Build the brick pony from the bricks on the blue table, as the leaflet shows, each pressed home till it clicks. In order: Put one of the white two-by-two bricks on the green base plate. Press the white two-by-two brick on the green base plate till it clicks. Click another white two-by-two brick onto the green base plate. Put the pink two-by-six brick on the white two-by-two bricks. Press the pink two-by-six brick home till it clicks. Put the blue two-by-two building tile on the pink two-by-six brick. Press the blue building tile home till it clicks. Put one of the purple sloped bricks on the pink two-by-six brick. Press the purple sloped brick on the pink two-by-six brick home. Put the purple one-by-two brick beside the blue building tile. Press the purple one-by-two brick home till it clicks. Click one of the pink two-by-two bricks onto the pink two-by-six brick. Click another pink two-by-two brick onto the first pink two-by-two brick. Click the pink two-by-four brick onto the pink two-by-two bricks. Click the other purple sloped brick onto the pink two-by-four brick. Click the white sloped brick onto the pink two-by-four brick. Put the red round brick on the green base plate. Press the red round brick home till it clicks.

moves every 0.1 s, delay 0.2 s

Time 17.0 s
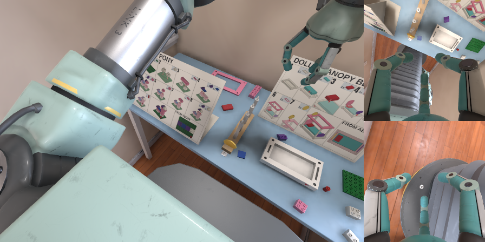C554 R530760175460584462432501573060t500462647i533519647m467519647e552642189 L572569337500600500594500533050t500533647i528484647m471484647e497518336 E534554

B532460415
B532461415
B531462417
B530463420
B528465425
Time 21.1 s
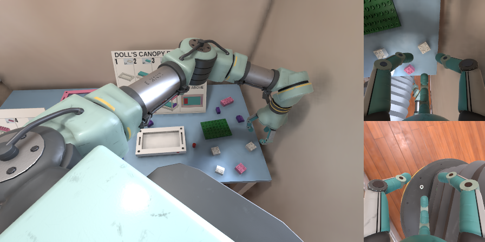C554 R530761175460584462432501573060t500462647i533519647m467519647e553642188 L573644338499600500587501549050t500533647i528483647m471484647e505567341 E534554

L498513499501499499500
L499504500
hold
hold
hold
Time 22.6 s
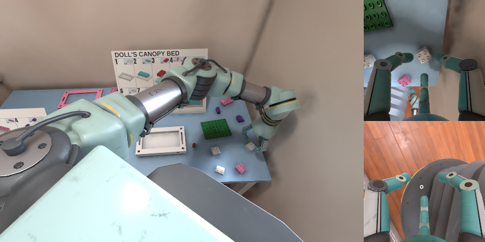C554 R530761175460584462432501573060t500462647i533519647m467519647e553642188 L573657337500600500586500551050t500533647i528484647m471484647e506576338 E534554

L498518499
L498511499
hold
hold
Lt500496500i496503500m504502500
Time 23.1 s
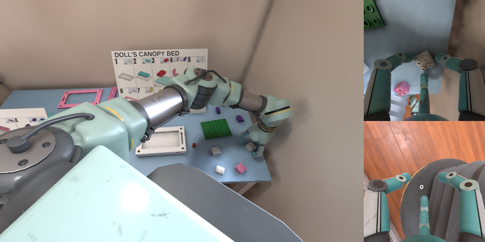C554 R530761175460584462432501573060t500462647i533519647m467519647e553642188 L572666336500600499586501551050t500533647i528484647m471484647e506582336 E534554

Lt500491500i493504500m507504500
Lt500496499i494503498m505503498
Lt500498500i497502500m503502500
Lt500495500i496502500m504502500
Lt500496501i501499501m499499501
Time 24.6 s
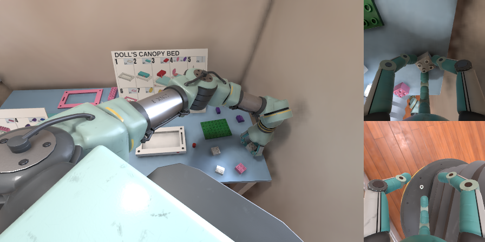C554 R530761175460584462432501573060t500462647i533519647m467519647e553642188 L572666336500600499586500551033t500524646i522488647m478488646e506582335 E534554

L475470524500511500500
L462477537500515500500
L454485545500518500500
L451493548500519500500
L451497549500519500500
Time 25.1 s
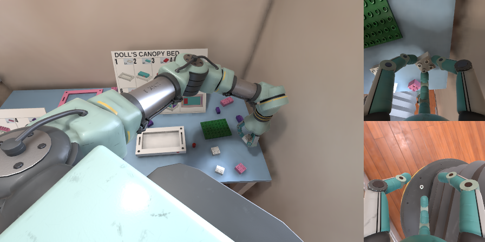C554 R530761175460584462432501573060t500462647i533519647m467519647e553642188 L565657344500600500591500541033t500524646i521488647m478488646e500576342 E534554

L454501545500518501500
L460505539500515501500
L471511527500511501500
L483516515
L492514506501503500500
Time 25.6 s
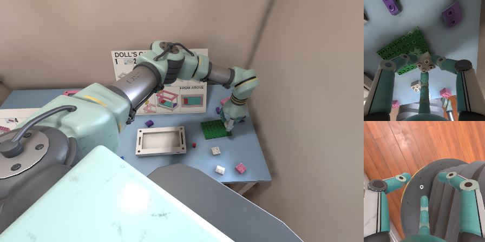C554 R530761175460584462432501573060t500462647i533519647m467519647e553642188 L548657361499600500598501519033t500524646i521488647m478488646e485572350 E534554

Lm508502497
hold
hold
hold
L498502499
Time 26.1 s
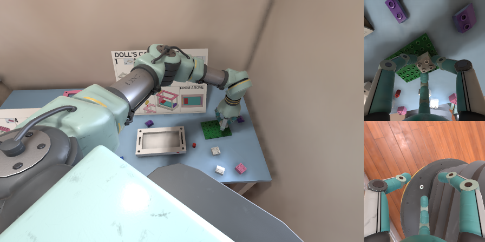C554 R530761175460584462432501573060t500462647i533519647m467519647e553642188 L545661364499600500599501515033t500524646i521488647m478487646e483574351 E534554

L498505498500501500500
L498506498
L499505498
L499504499
L499503499
L499503499
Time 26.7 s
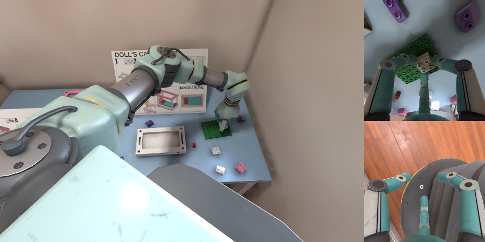C554 R530761175460584462432501573060t500462647i533519647m467519647e553642188 L545663364499600500599501514033t500524646i521488647m478487646e483575350 E534554

L499502499
L499502499
hold
hold
L499502499501500500500t500495499i489505496m509505497
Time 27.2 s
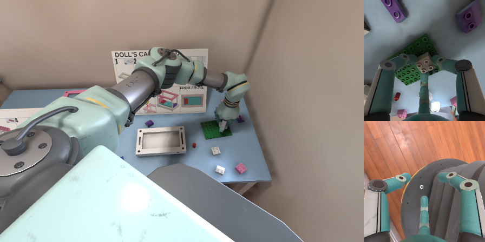C554 R530761175460584462432501573060t500462647i533519647m467519647e553642188 L545664364499600501599501514033t500524646i522488647m478487646e483576350 E534554

L499503499501500501500t500490496i483508492m516508493
L499505498t500486494i478511489m521511490
L499506498501500501500
L499508499i478511489
L499509499
L499511499
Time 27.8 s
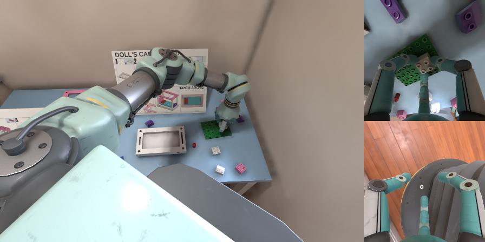C554 R530761175460584462432501573060t500462647i533519647m467519647e553642188 L546665364499600502599501514031t500522645i521488646m479488645e484576350 E534554

L498512499
L498512498i480512490m520512491
hold
hold
hold
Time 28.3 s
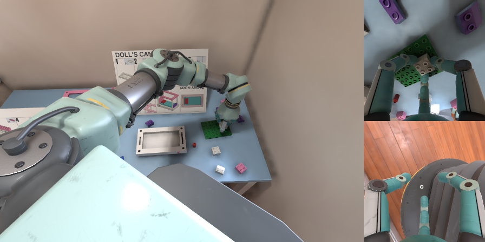C554 R530761176460584462432501573060t500462647i533519647m467519647e554642189 L546665365499600502599501514029t500520644i521488646m479488645e485577350 E534554

hold
L497510498502500503500
L498511497503500505500
L498511497503500505500
L497512498
L497511498
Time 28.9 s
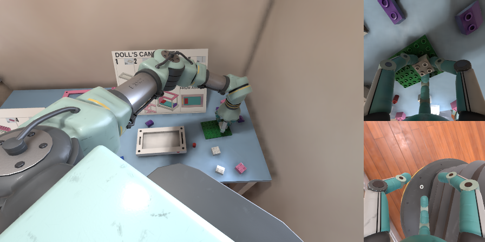C554 R530761176460584462432501573060t500462647i533519647m467519647e554642189 L546666365497600504599502514028t500520644i521490645m479490645e486577349 E534554

hold
hold
hold
L497504498
L496499498t500492497i484507493m514506494
L497498498t500497499i494503498m505502498
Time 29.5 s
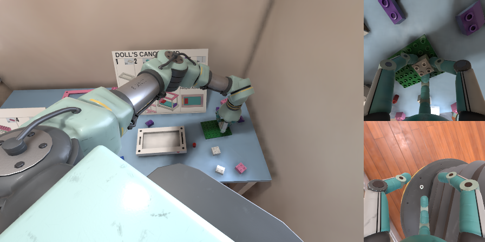C554 R530761176460584462432501573060t500462647i533519647m467519647e554642189 L547666365495600505599504515027t500519643i521490646m480491644e488577349 E534554

L497498498t500501500i501500500m500499500
Lt500502500i502499500m499499500
Lt500503500i503498500m498498500
hold
hold
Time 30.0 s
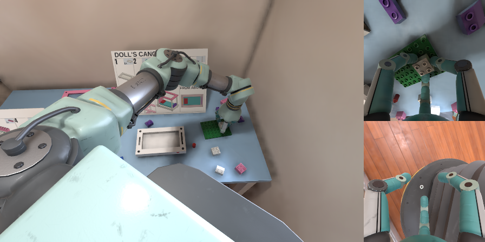C554 R530761175460584462432501573060t500462647i533519647m467519647e553642188 L546666363494600505599505514031t500521644i523490646m478491645e486576348 E534554

hold
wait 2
L499492499
L499486499m499499501
L499479499t500502501i500499500
L499477499500500499500t500502503i496500501m501498502
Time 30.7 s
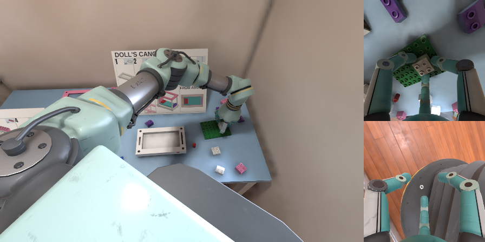C554 R530761175460584462432501573060t500462647i533519647m467519647e553642188 L545666363494600505599505514035t500523644i525488646m477489645e487576349 E534554

L500481500498498496500t500493502i490504500m509503501
L501488500495496494500t500491501i489505500m510504501
L501494501495496494500t500495500i495502500m505502500
L501498501t500496498i493503497m506503497
L502499500t500498500i497501500m503502500
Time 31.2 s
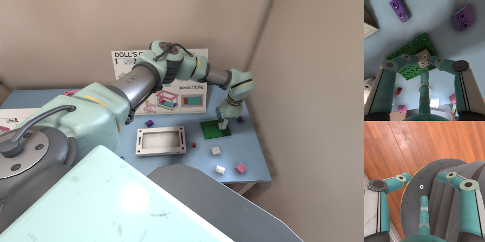C554 R530761175460584462432501573060t500462647i533519647m467519647e553642188 L546659363497600504599503516024t500519646i518490647m482490647e484572351 E534554

L502500500t500496499i495503498m506503498
Lt500492496i489506494m511506494
L501500499t500500501i500500501m500500501
Lt500499500i498501500m502501500
L500500499t500495498i493504496m507504496
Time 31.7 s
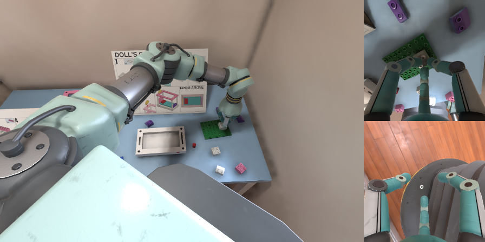C554 R530761175460584462432501573060t500462647i533519647m467519647e553642188 L547659364500600500598500518007t500513644i510494644m491495644e483573351 E534554

L499502499t500500501i500500501m501500500
L499504499t500504502i505497503m495497503
L499505499
L499505500
L500505500
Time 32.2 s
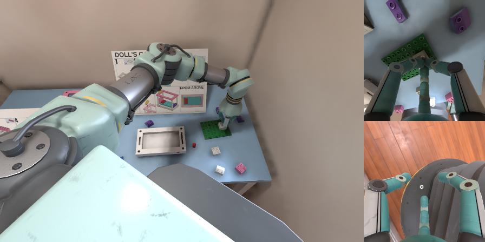C554 R530761175460584462432501573060t500462647i533519647m467519647e553642188 L547660364500600500598500518005t500512645i509495645m492495644e483573351 E534554

L499506499i502499501
L499507499i503498501
L499508498i503498502
L499509498
L498510498
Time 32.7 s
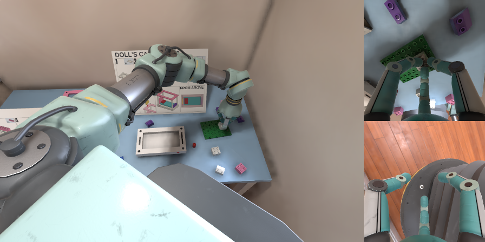C554 R530761175460584462432501573060t500462647i533519647m467519647e553642188 L547661364500600501598500518011t500515646i511494645m488494646e484574350 E534554

L498510498i504498503m500499500
Li505498504
Li507498505m501498500
L498509498i507498506
Li508498506
Li509498506
Li510497507m502498500
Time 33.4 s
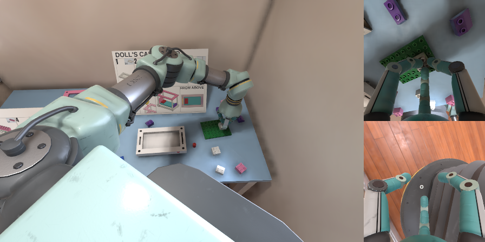C554 R530761176460584462432501573060t500462647i533519647m467519647e554642189 L548662365500600501598499518011t500515646i509493644m486493647e485575351 E534554

L498511498i511497507
L498512498i512497507m503498500
Li513497507
Li515497507
Li516498508
Li517498508
hold
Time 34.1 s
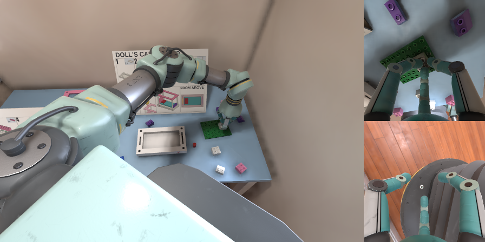C554 R531761176460584462432501573060t500462647i533519647m467519647e554642189 L548662365500600502598499518011t500515646i508493645m487492647e485575351 E534554

Li518498508
Li519498508
Li520498508
Lm502499499
L498514498i521498507
L498515498i522498507
L498516498i523499508
L497517499i523499508
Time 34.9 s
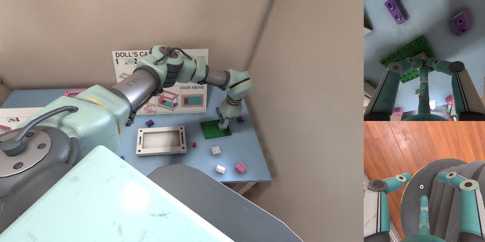C554 R531761176460584462432501573060t500462647i533519647m467519647e554642190 L548661365500600502598500519011t500515646i509492645m488492646e485575351 E534554

L497517499i523499508
Li524499508m500499500
Li525499508
Lm499499501
Li526498509
Lm499499501
Li527498509
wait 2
L498517498501501500500i528498508
L498517498503501501500
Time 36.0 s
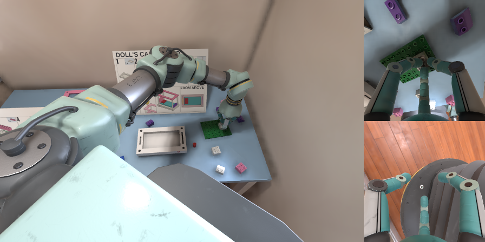C554 R531761177460584462432501573060t500462647i533519647m467519647e554642190 L548662366500600502598499519011t500515646i510493645m488493647e485575351 E534554

L499517497506501501500i529498508
L499516498506501501500
L499516499505500501500m499499500
Li527498508m499500500
hold
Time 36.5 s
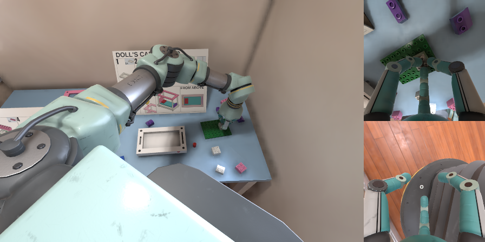C554 R531761177460584462432501573060t500462647i533519647m467519647e554642190 L548662365499600509598499518012t500515646i512493645m488492647e485575352 E534554

hold
L498515502498501500500i526498508
Li525498508
hold
Lm498500501
L498513502
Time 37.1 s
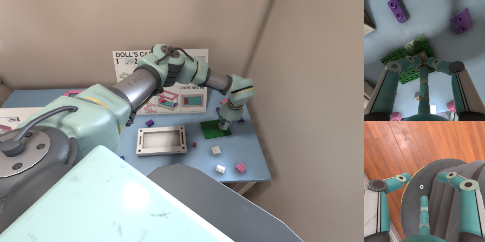C554 R531761177460584462432501573060t500462647i533519647m467519647e554642190 L548662365499599511598499519013t500515646i513493645m488493646e486574352 E534554

L498506502i524498508
L498497501t500506500i530495507m492497501
L498489502498499500500t500514500i539489504m485492500
L498481501498496499500t500517501i514489498m482489501
L498475499498490498500t500512500i493494495m485491500
L498475498498486498500i485498496m494496500
